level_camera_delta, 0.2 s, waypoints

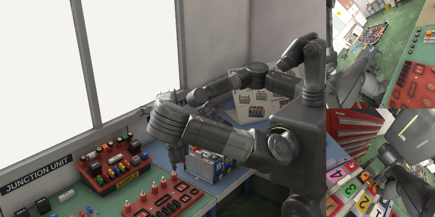R 189 736 1226, 0 100 0, 85 0 -52, 0, tips 14 35 125, 16 58 125, 6 44 74, -10 40 66, -21 39 59. L -20 670 1010, 0 100 0, -17 0 99, 20, tips 15 -22 124, 15 -71 126, 7 -43 74, -10 -40 66, -22 -39 59. Base. Camera 1724, -3 41 91, 100 8 0

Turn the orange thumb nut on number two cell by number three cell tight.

R500505501500608500499t501500500i500500500m500500500r500500500l500500500 L499500501499500500501t500500500i500500500m500500499r500500500l501500499 B500500500
